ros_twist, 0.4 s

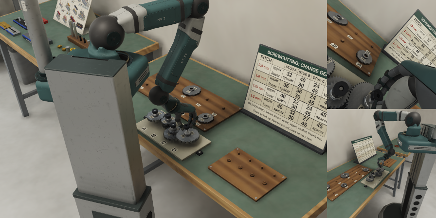R 286 -161 86, 2 -1 -100, 78 -63 2, 19, tips 15 28 124, 24 62 125, 7 61 125. Base. Camera -1077 -696 1173, 75 35 -56, 36 -93 -9

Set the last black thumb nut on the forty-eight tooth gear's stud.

twist: {linear: {x: 0.002, y: -0.003, z: -0.032}, angular: {x: 0.00, y: 0.00, z: 0.00}}
gripper: {position: 0.004}
thumb: {thumb_x: 0.000, thumb_y: 0.000, thumb_z: 0.000}
index: {index_x: 0.000, index_y: 0.000, index_z: 0.000}
middle: {middle_x: 0.000, middle_y: 0.000, middle_z: 0.000}
cmd_vel: {linear: {x: 0.000, y: 0.000}, angular: {z: 0.000}}
